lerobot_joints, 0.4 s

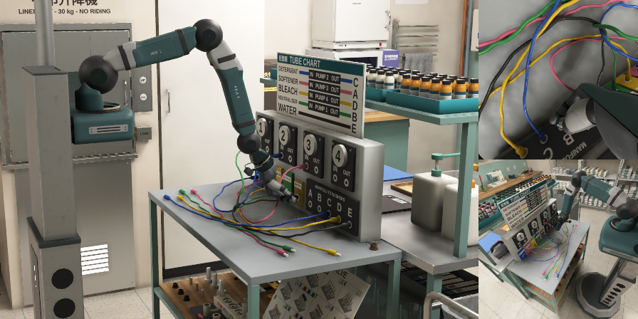R joints 12 65 100 -19 -119, 628 -160 90, 57 -66 -49, 17 68 -71, 0, tips 8 49 121, 18 45 123, 7 44 74. Torso joints 880. Camera -392 -2022 707, 40 89 -22, 91 -41 0
{"j1.pos": 12.1, "j2.pos": 64.9, "j3.pos": 99.6, "j4.pos": -19.3, "j5.pos": -118.8, "grip.pos": 0, "thumb_x.pos": 7.5, "thumb_y.pos": 49.1, "thumb_z.pos": 121.0, "index_x.pos": 17.8, "index_y.pos": 44.8, "index_z.pos": 122.6, "middle_x.pos": 6.6, "middle_y.pos": 43.6, "middle_z.pos": 73.9, "t1.pos": 879.5}

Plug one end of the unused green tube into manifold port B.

{"j1.pos": 12.7, "j2.pos": 64.7, "j3.pos": 100.3, "j4.pos": -20.4, "j5.pos": -116.1, "grip.pos": 9, "thumb_x.pos": 14.9, "thumb_y.pos": 28.3, "thumb_z.pos": 124.3, "index_x.pos": 14.9, "index_y.pos": 64.9, "index_z.pos": 126.0, "middle_x.pos": 5.6, "middle_y.pos": 43.8, "middle_z.pos": 74.2, "t1.pos": 879.5}
